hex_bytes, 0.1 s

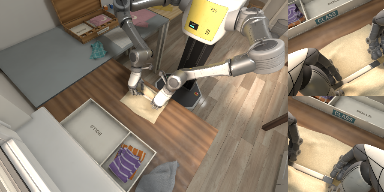R 24 743 541, 39 92 9, -60 33 -73, 17, tips 16 36 132, 25 67 134, 7 72 134, -11 70 131. L 123 742 469, 5 90 43, 59 -37 72, 19, tips 16 -34 133, 25 -68 134, 6 -71 134, -11 -68 131. Base. Camera 774, 5 83 56, 100 -6 0

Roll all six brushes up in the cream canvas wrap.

800800800800800800B6A800800800800800800800800800800800800800800800800800800D4D8008227FF8007EB8078008008008007F07FA800800800
